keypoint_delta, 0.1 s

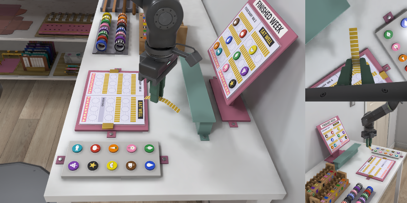R 32 456 547, 0 100 0, -49 0 -87, 15. Camera 564, 3 66 75, 100 -5 0

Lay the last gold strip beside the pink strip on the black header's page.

R473501511501500493498500507
